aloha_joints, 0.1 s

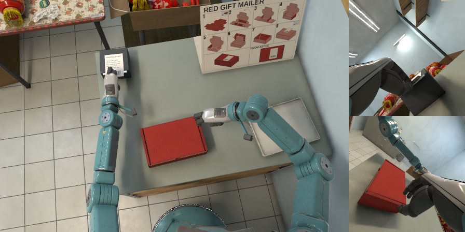R joints 53 38 -41 101 81 -70 -32, 505 -119 927, 6 16 -99, 29 94 17, 31, tips 15 24 124, 21 70 125, 4 70 125. L joints 53 9 -28 47 -42 -10 68, 785 197 887, 72 -5 -69, -69 5 -72, 0, tips 14 -41 123, 17 -52 124, 5 -54 125. Torso joints 283. Base. Camera 235 53 1952, 30 -6 -95, -18 -98 0
[0.932, 0.162, -0.481, 0.820, -0.732, -0.171, 1.184, 0.00, 0.014, -0.041, 0.123, 0.017, -0.052, 0.124, 0.005, -0.054, 0.125, 0.922, 0.660, -0.707, 1.756, 1.417, -1.218, -0.557, 0.32, 0.015, 0.024, 0.124, 0.021, 0.070, 0.125, 0.004, 0.070, 0.125, 0.283, 0.000, 0.000, 0.000]

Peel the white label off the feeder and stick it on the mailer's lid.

[0.951, 0.243, -0.642, 0.897, -0.623, -0.256, 1.243, 0.00, 0.019, -0.063, 0.113, 0.020, -0.036, 0.116, 0.005, -0.041, 0.118, 0.921, 0.662, -0.707, 1.763, 1.416, -1.218, -0.553, 0.32, 0.015, 0.024, 0.124, 0.021, 0.069, 0.125, 0.004, 0.070, 0.125, 0.284, 0.000, 0.000, 0.000]
